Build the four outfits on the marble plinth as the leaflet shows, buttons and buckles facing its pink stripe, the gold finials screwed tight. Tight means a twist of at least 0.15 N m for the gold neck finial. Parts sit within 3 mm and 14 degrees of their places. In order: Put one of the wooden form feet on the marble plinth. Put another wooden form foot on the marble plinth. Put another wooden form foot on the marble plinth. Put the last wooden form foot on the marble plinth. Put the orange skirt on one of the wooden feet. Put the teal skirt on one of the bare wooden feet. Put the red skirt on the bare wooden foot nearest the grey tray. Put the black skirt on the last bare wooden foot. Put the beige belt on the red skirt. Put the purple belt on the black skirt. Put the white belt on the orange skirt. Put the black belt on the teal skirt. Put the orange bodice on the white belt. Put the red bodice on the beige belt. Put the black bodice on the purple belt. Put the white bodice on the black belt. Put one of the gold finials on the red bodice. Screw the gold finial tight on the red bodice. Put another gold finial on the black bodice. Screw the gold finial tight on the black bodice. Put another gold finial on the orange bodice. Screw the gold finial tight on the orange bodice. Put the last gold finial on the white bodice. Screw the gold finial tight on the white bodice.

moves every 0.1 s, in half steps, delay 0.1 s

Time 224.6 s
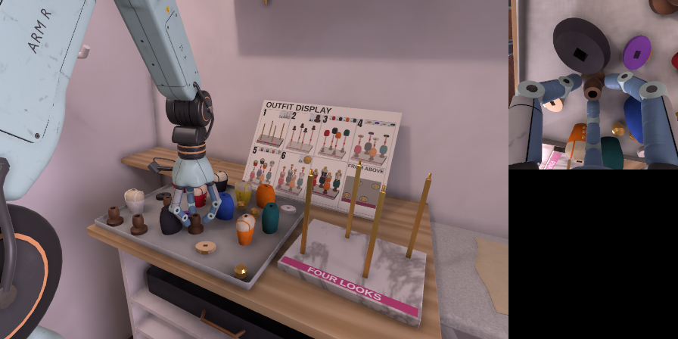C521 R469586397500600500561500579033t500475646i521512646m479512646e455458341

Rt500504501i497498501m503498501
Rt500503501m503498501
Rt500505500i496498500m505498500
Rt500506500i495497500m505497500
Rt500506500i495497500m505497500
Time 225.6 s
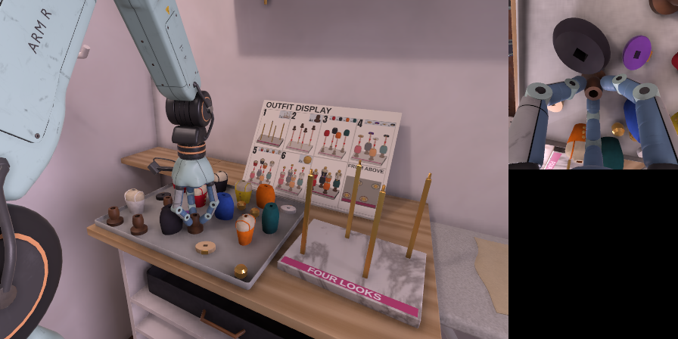C521 R469586397500600500561500579020t500482646i516509646m485509647e455458341

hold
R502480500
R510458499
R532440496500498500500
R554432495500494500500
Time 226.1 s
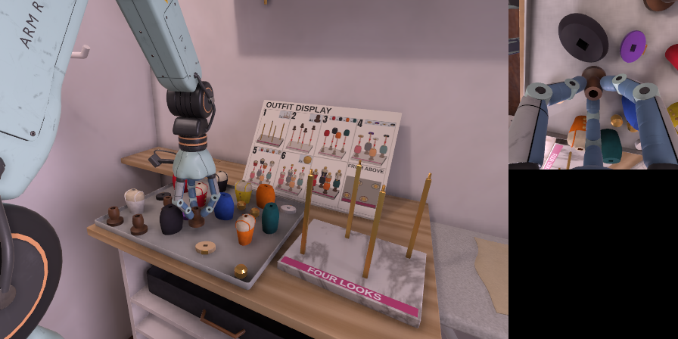C521 R471580397500600500560500580020t500482646i516509646m485509647e455457338

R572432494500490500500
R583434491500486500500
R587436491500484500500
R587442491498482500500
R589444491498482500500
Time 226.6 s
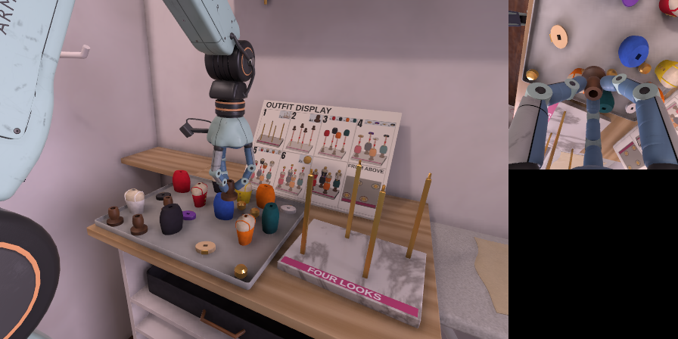C521 R492562395499600501551500586020t500482646i516509646m485509647e458452329

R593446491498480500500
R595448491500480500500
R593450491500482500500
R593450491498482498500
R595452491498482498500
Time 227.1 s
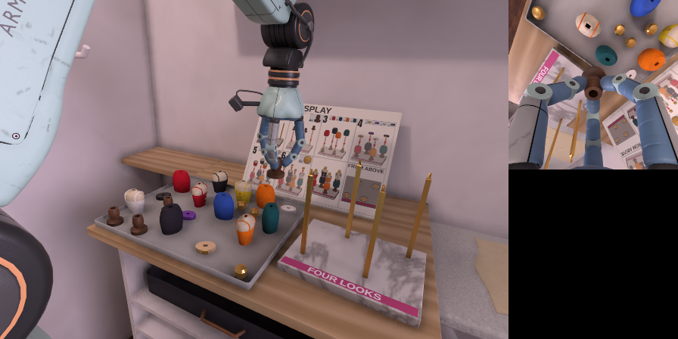C521 R517547392498600500534501594020t500482646i516509646m485509647e466454328

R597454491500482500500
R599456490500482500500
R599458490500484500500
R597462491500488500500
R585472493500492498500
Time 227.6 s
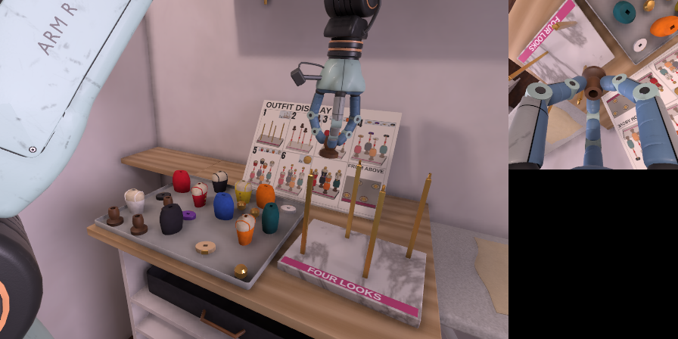C521 R544534389498600500518501598020t500482646i516509646m485508647e479460331

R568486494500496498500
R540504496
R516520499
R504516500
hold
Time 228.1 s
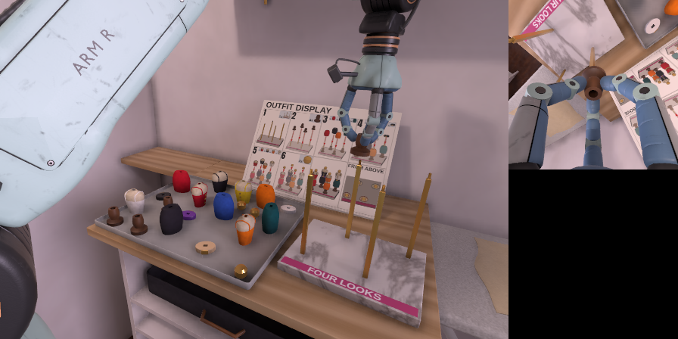C521 R557534388498600500515501599020t500482646i516509646m485508647e489467334

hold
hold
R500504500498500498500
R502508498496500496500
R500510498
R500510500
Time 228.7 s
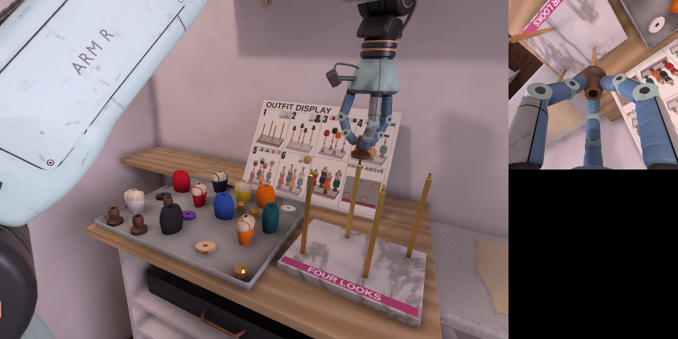C521 R557535388500600498515502599020t500482646i516509646m485508647e489467334

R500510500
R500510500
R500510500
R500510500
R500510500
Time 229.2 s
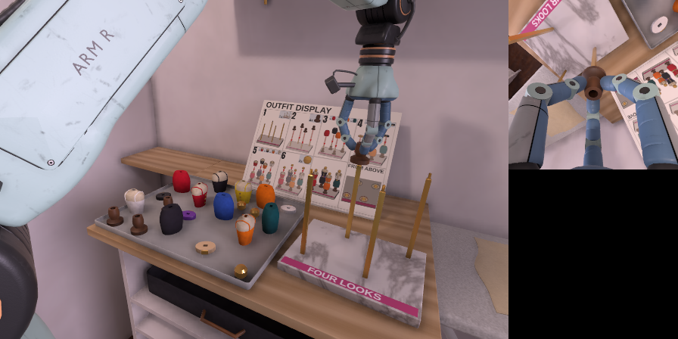C521 R557538388501600498516502599020t500482646i516509646m485508647e489467334

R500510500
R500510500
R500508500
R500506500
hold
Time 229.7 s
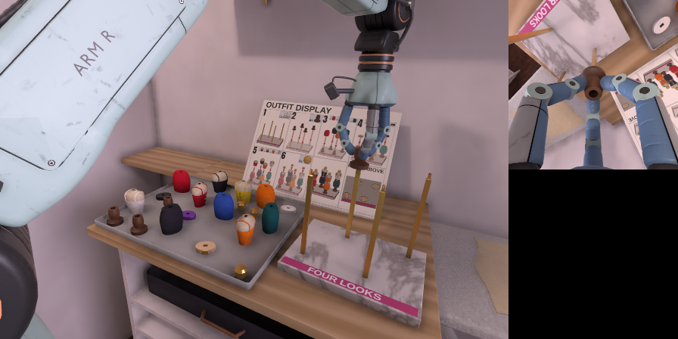C521 R557541388501600498516502599020t500482646i516509646m485508647e489467335

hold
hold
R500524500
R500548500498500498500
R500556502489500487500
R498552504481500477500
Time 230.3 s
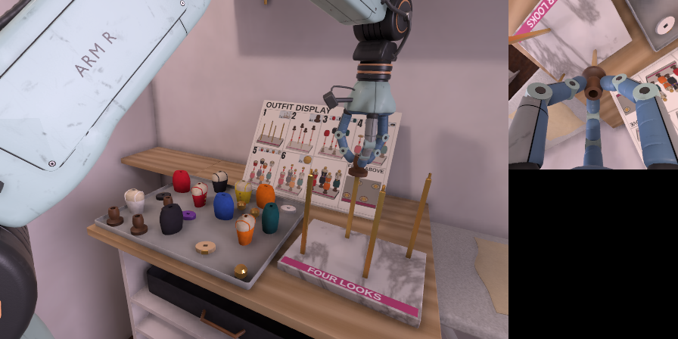C521 R557546388501600497516503599020t500482646i516509646m485508647e490468335

R494550506478500471500
R496548504478500471500i490495496m510493494
R496548504476500471500
R496548504476500471500t500508496i493495497m509495495
R496548504476498469500t500506497i494495498m507497497
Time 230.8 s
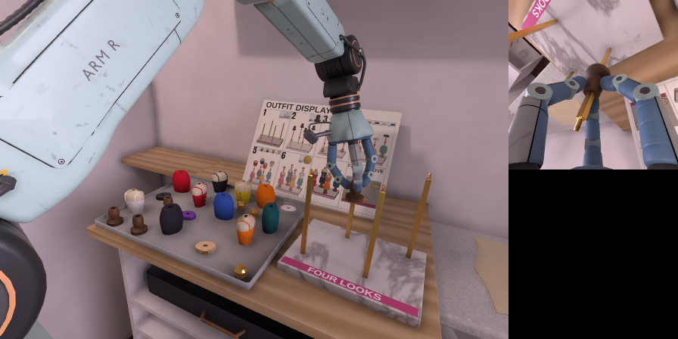C521 R557559388525594478518518597019t500482647i516509646m485507646e485470342

R496548504478498471500
R498556502487500483500t500507497
R502560500496500494500
R502558498
R502552498t500509496i492495496m508495495
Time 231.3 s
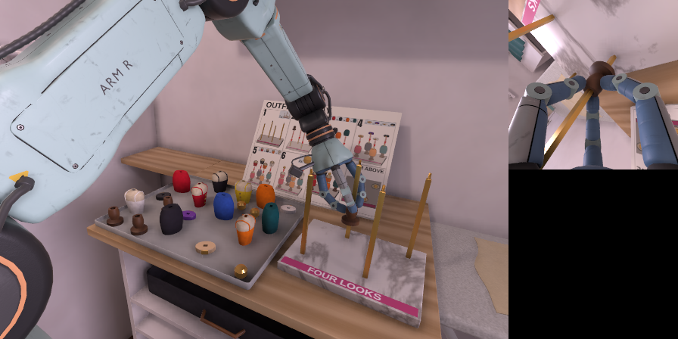C521 R556574389542584465522528593020t500481647i516509646m485508646e484477351

R502538500t500510496i491494496m509494495
R502530498t500508497i493496497m508496496
R502514498t500503499i497499499m503499499
Rt500499500i501501500m499501500
Rt500497500i503502501m497502500
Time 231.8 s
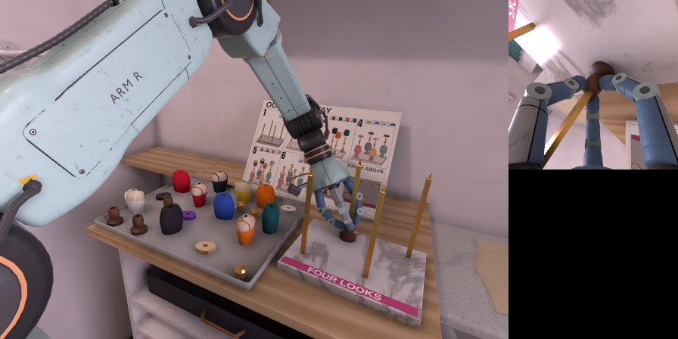C521 R556582389542584465522528593020t500481647i516508646m485508646e485481354

Rt500495500i505503501m496503500
Rt500493499i507505500m492505500
Ri507505500m494504500
Rt500497499i503503500
hold
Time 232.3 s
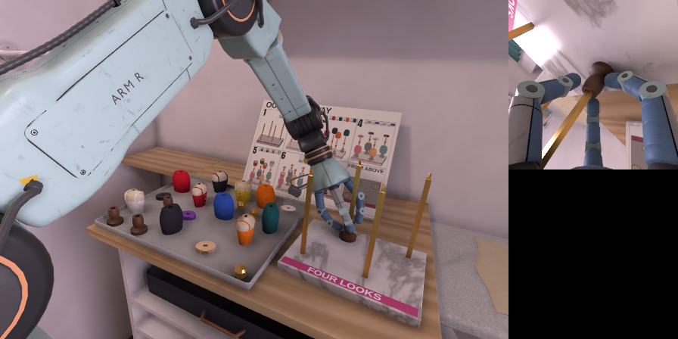C521 R556583388542584465522528593036t500473646i523513646m478512646e486481354

Rt500501500i499499500
hold
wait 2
R488484507t500499500i501501500m499501500
R471470516502502502500
R445460523504504502500
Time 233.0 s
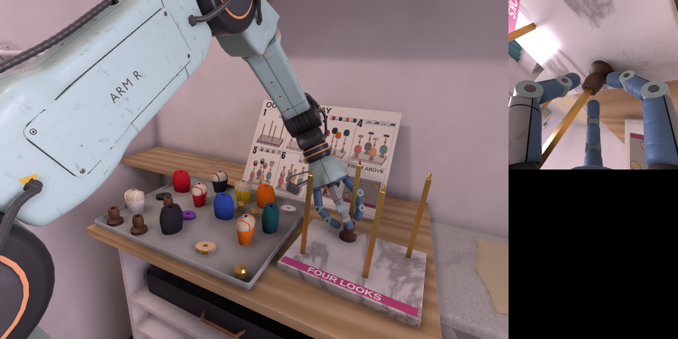C521 R554581390542584465522528593039t500473646i524514646m476514646e485480354

R424456528508508502500
R412460529512512505500
R406468529516514507500
R404476527518516509500
R402480525519518511500
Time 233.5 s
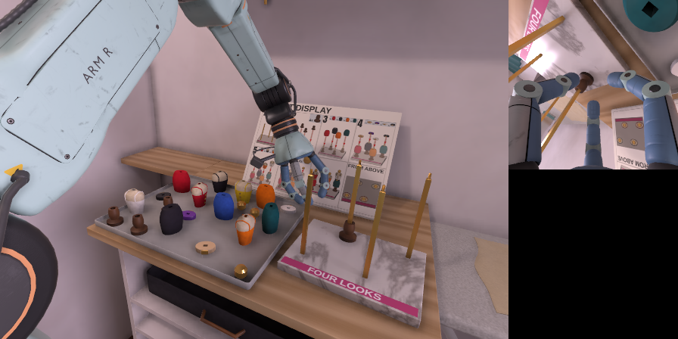C521 R532571397536589471530519593040t500472646i525514646m476514646e474471351

R402484525517520511500
R400486526517520511500
R400490526517520511500
R400492524517520511500
R400496524517520513500
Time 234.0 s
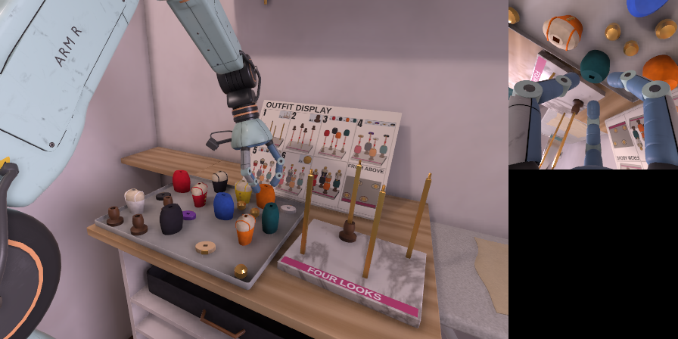C521 R505567405523595481546507589040t500472646i525514646m476514646e464464346

R400498524515520513500
R400500526515520513500
R400502524515520513500
R400504524515520515500
R400506524513520515500
